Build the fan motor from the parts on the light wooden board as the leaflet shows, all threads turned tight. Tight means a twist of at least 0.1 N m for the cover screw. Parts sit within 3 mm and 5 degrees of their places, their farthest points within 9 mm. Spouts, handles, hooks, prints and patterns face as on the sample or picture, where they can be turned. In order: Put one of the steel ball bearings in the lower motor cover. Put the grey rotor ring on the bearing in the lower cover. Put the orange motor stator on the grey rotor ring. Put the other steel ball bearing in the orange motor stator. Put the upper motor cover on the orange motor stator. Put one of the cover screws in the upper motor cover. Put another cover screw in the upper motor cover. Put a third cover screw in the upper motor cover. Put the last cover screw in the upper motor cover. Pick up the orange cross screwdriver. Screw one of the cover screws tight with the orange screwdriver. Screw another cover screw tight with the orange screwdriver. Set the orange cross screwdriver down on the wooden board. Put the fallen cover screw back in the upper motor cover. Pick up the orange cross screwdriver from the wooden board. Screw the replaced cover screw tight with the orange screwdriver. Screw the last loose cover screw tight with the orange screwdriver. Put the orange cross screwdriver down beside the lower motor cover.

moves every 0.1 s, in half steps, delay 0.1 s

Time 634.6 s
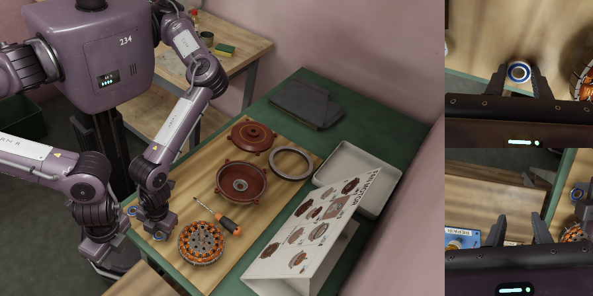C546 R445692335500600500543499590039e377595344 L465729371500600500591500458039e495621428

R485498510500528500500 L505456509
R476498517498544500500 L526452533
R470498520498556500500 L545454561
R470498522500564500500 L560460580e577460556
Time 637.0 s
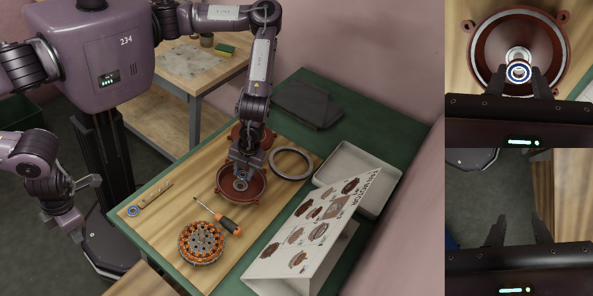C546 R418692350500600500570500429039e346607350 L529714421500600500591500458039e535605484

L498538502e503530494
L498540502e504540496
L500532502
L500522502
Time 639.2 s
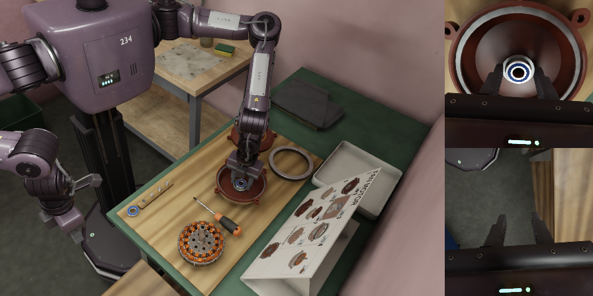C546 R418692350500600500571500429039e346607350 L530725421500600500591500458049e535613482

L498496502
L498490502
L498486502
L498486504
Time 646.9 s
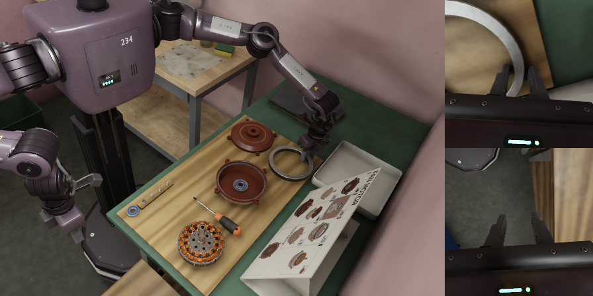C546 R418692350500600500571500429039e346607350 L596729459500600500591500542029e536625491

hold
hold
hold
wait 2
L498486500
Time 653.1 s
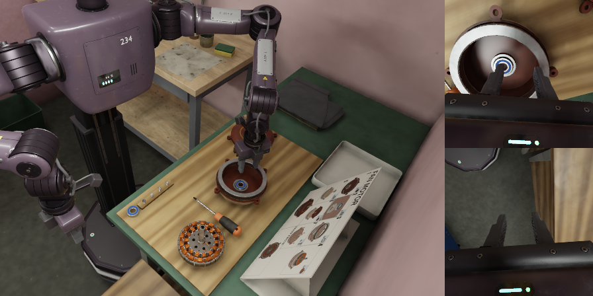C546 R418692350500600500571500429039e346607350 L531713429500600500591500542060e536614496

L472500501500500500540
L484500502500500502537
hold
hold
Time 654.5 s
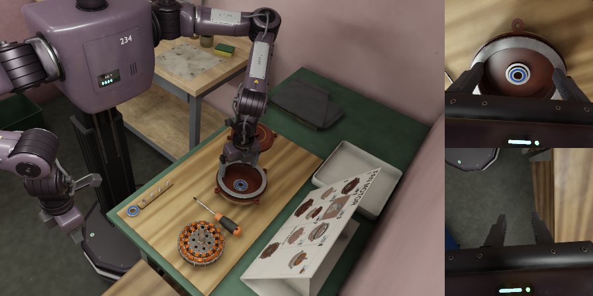C546 R418692350500600500571500429039e346607350 L526715428500600500591500542110e536616495

L500524502500500500500
L500528502
L500532502
L500534504
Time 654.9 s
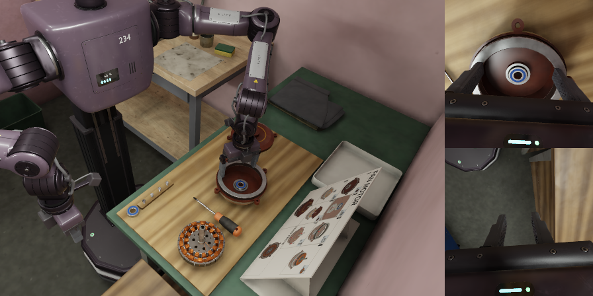C546 R417692350500600500571499429039e347606350 L526715428500600500591500542110e536616494

hold
hold
L500518504
L502504500
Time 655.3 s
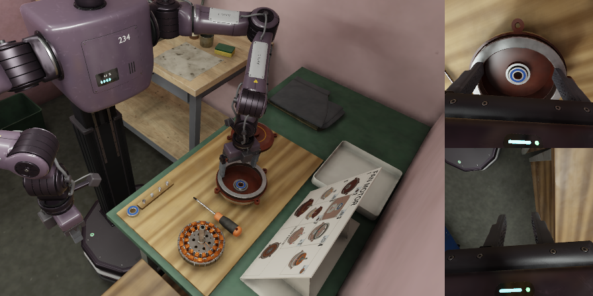C546 R417692350500600500571500429039e347606350 L526715428500600500591500542110e536616494

L512494479
L523488453
L522488447
L519492452
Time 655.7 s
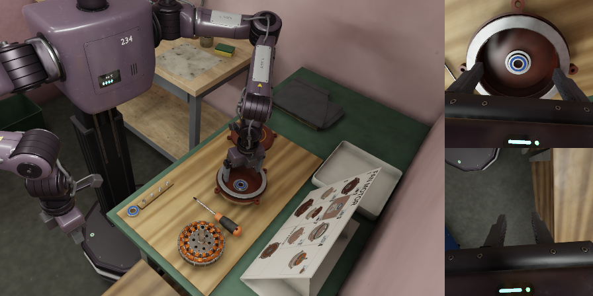C546 R418692349500600500571500429039e346607350 L530714420500600500591500542110e536616487

L514496464
L511498475
hold
L502500500
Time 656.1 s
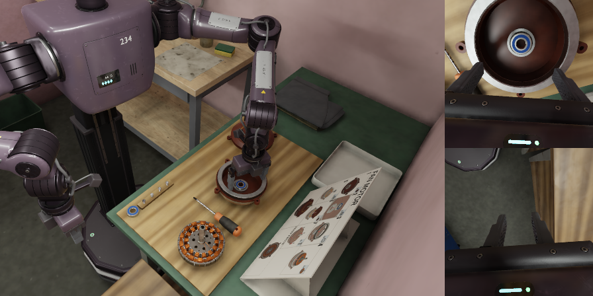C546 R418692350500600500571500429039e346607350 L532713413500600500591500542110e535616482

hold
hold
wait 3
L502500502
hold
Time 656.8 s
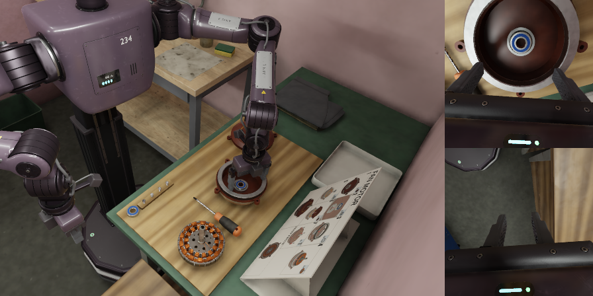C546 R418692350500600500571500429039e346607350 L533713414500600500591500542110e535616482

hold
hold
L498502504
L498508504
L500512502
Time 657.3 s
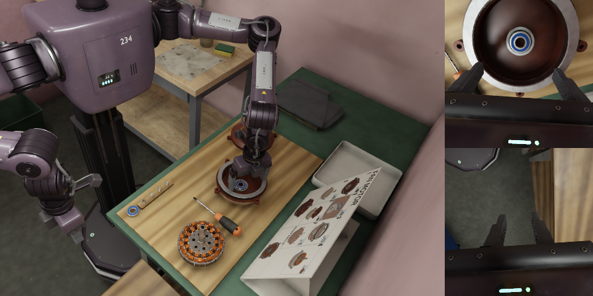C546 R418692350500600500571500429039e346607350 L533714414500600500591500542110e535616482

L500512502
L498512502
L498518502
L498524502
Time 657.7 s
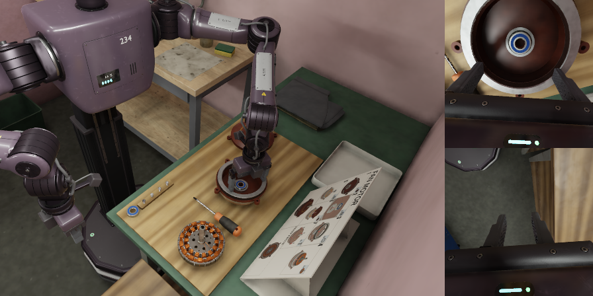C546 R417692350500600500571500429039e346606350 L533715414500600500591500542110e535617482

L498530502
L498534502
L498538504
hold
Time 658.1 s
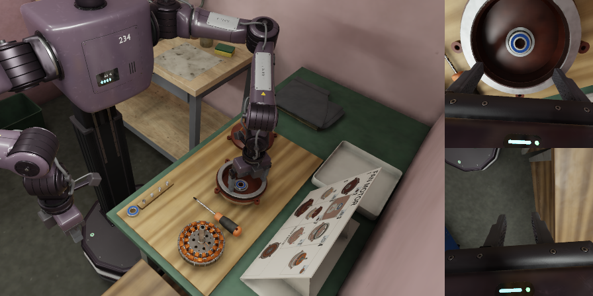C546 R417692350500600499571499429039e347606350 L533715414500600500591500542110e535617481

hold
L498518504500500500460
L496496500500500500460
L484470482500506500460
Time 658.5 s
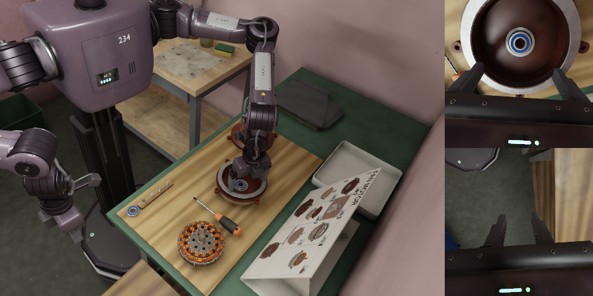C546 R418692350500600500571500429039e347607350 L533715414500600500591500542110e535617481

L469444461500512500460e489456459
L453442441500518498460e480448436
L441456426500522498460e471456421
L440468420500524500473e462472412
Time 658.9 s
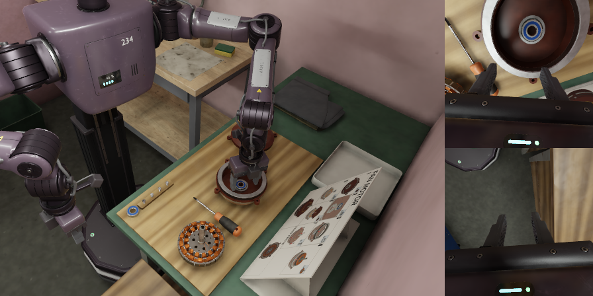C546 R418692350500600499570500429039e346607350 L526705403500600500595500532054e531608469

L446468416500524500500e456478415
L446470418500524500500
L444468420498524500500
L441468422498524500500
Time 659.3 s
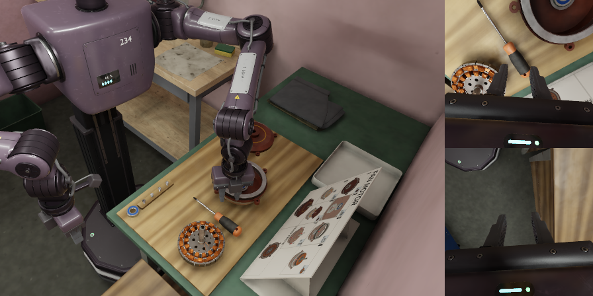C546 R418692349500600500571500429039e346607350 L513699383500600500599500514034e521604451

L443468424500524500500e425476424
L450472431500522500500e424476432
L459476442498518500500e433490445
L471484459498512500500
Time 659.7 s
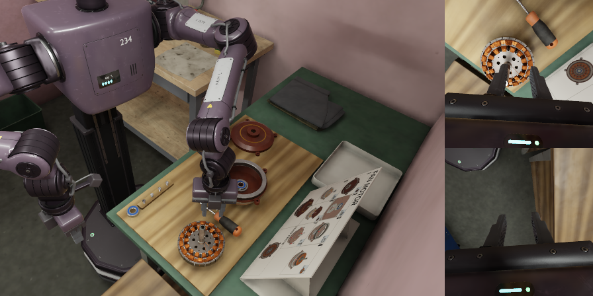C546 R417692350500600500571500429039e346607350 L501692367500600500600500497034e506600437

L483488474498508500500
L493492491500504500500
hold
hold
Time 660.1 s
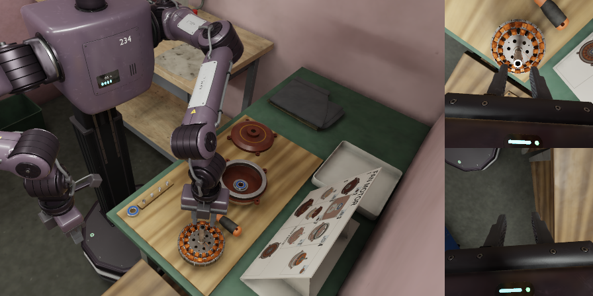C546 R418692350500600500571500429039e347606350 L498690361500600500600500491034e501600434

hold
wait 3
L501500506
hold
hold
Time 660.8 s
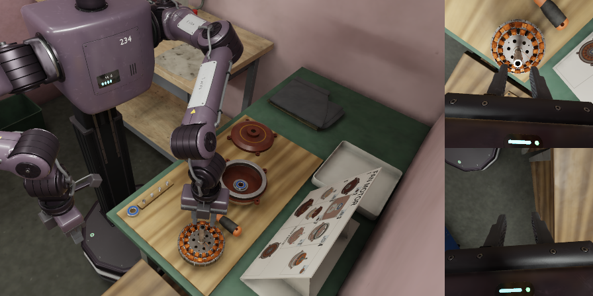C546 R418692350500600500571500429039e346607350 L498690361500600500600500491034e502600434

hold
L498514504
L496532504
L496548504
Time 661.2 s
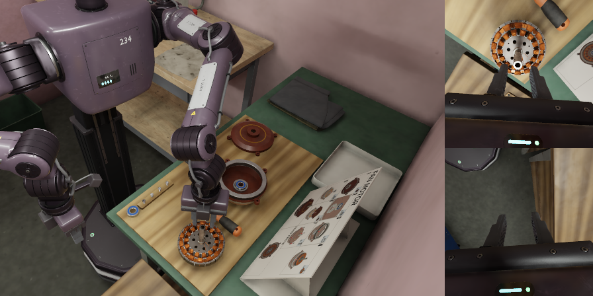C546 R418692350500600500571500429039e346607350 L498694361500600500600500491034e502602433

L498554504
L498548504
L498536504
L498526504
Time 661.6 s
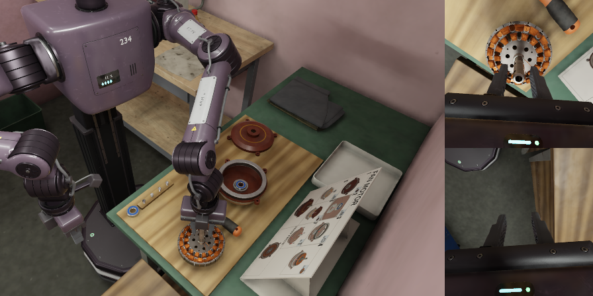C546 R418692350500600500571500429039e346607350 L498704361500600500600500491034e501609432

L500520504
L500510504
hold
hold
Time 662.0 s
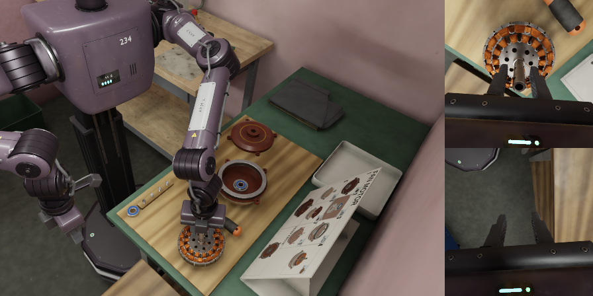C546 R418692350500600500571500429039e346607350 L498707361500600500600500491034e501611432

hold
hold
hold
hold
L500498504500500500466
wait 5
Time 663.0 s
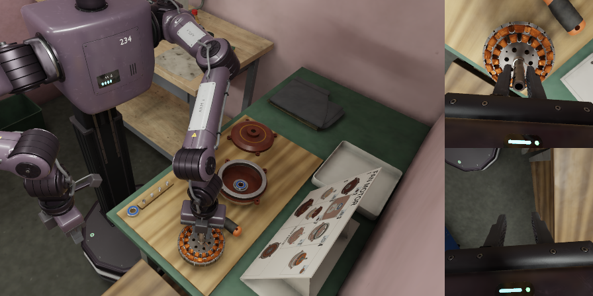C546 R418692350500600500571500429039e346607350 L498707361500600500600500491017e501611432

hold
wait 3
L501482506
L501464506
L501438506
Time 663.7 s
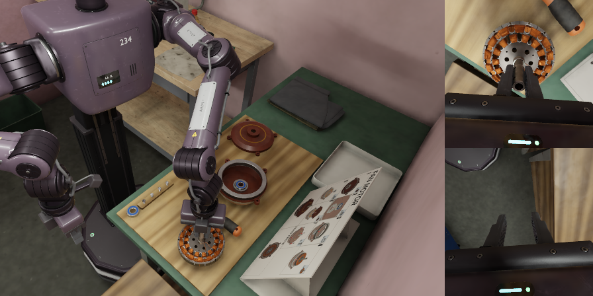C546 R418692349500600500571500429039e346607350 L498705361500600500600500491017e502609432

L504422516498498500500
L517418540498492498500e532452531
L531434563500488500500e548456547
L541460578500486500500e557472558
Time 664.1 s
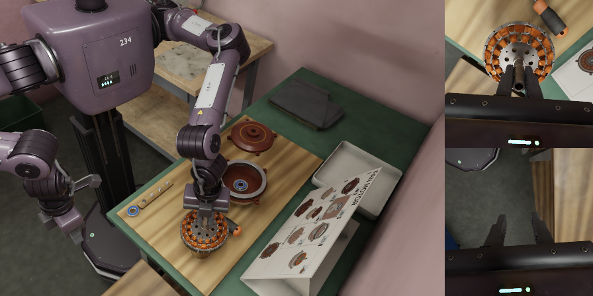C546 R417692350500600500571500429039e346607350 L501691368500600500600500496017e510600440

L544482583500484500500e558484564
L544488585500482500500e554492566
L542486584500482500500e548494567
L540486584500484500500e542494570
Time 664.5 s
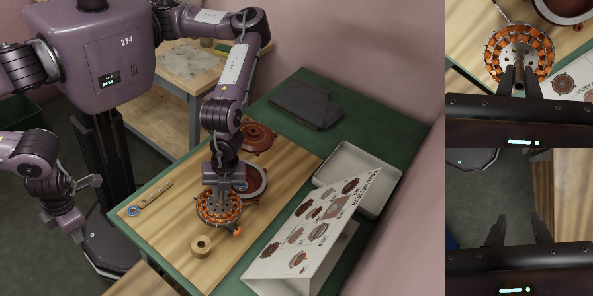C546 R418692350500600500571500429039e346607350 L511690387500600500600500510017e523597457

L540486586500484500500e539494576
L542486586500482500500e533496575
L544486583500482500500e527498573
L541488578500486502500e520498570
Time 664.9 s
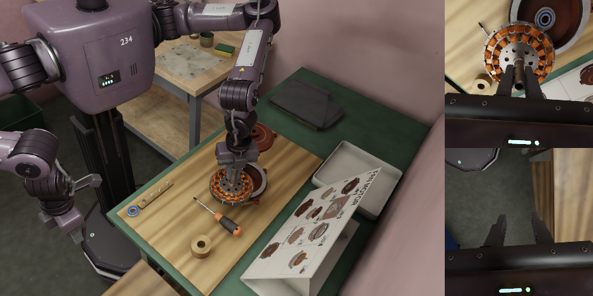C546 R418692350500600500570500429039e346607350 L519689403500600500598500521017e529597471

L534488571500488502500e516502565
L527488557500488500500e510500553
L522488548500490498500e505498542
L516488536500492500500e504502532
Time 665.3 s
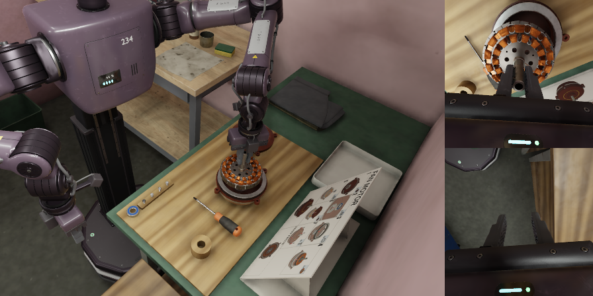C546 R418692350500600500571500429039e346607350 L528689418500600500595500532017e534597489

L511488525500494500500e502502520
L504488514e499494506
Le498494496
hold
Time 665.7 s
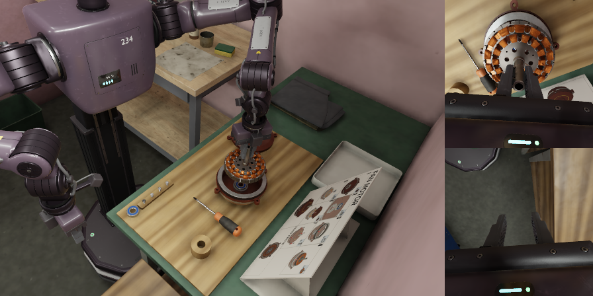C546 R418692350500600500571500429039e346607350 L530688421500600500594500534017e534597492

hold
hold
L498490502
hold
L498490500
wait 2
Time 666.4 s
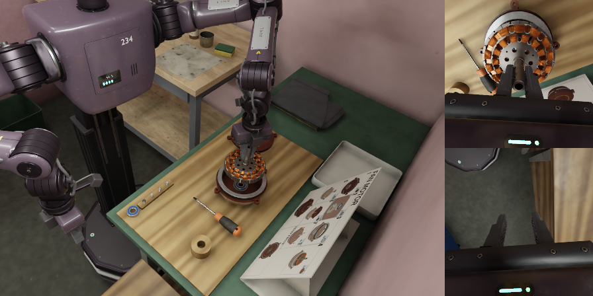C546 R418692350500600500571500429039e346607350 L529689421500600500594500534017e534597492

L496490502
hold
L498498502
L498510502
L496524502
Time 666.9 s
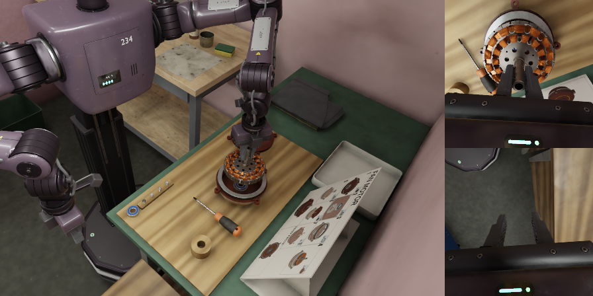C546 R418692350500600500571500429039e346607350 L529691421500600500594500534017e534599492

L496532502
L496530502
L496522502
L498512500e498504482
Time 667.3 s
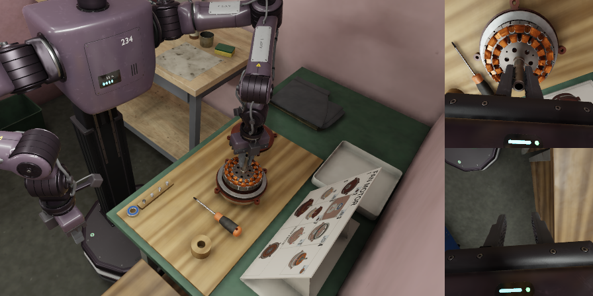C546 R418692350500600500571500429039e346607350 L529699421500600500594500534017e535602490

L496508502e498502484
L498504502e499504488
L498504504e499504490
L498502502
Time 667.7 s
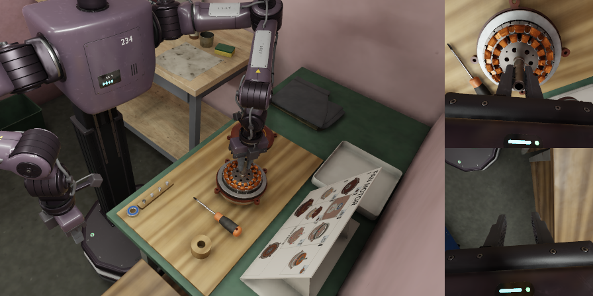C546 R418692350500600500571500429039e346607350 L529703421500600500594500534017e535604489

hold
L498494502500500500500
hold
hold
